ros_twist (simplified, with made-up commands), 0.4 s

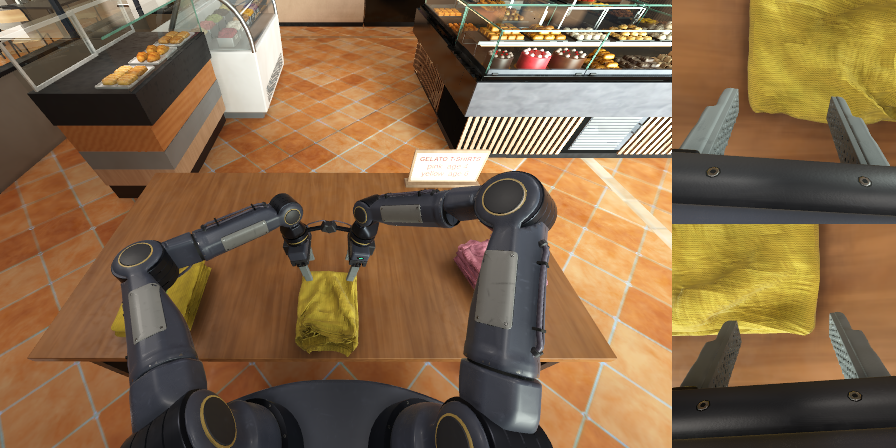R 494 -42 891, -12 20 -97, 99 1 -12, 68. L 495 80 890, -12 -20 -97, -99 0 13, 68. Base. Head 0 49. Camera 52 0 1593, 66 0 -75, 0 -100 0

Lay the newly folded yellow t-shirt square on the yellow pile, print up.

right_twist: {linear: {x: 0.010, y: 0.002, z: -0.086}, angular: {x: 0.00, y: 0.00, z: 0.00}}
right_gripper: {position: 0.068}
left_twist: {linear: {x: 0.010, y: -0.004, z: -0.086}, angular: {x: 0.00, y: 0.00, z: 0.00}}
left_gripper: {position: 0.068}
cmd_vel: {linear: {x: 0.000, y: 0.000}, angular: {z: 0.000}}
head: {pan: 0.00, tilt: 0.00}
